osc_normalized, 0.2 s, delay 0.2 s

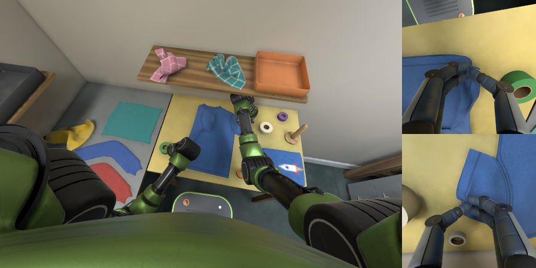R 599 -183 15, 0 0 -100, 2 100 0, 0, tips 0 -5 141, 12 6 144, -12 6 144. L 329 154 16, 0 0 -100, 28 96 0, 0, tips 0 7 142, 12 -7 144, -12 -6 144. Base. Camera 95 8 801, 45 6 -89, 13 -99 0

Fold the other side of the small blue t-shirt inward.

[0.000, 0.000, 0.000, 0.000, 0.000, 0.000, 1.00, 0.000, 0.000, 0.000, 0.000, 0.000, 0.000, 0.000, 0.000, 0.000, -0.011, -0.010, 0.042, 0.011, -0.079, -0.042, 0.99, 0.000, 0.000, 0.000, 0.000, 0.000, 0.000, 0.000, 0.000, 0.000, 0.000, 0.000, 0.000]
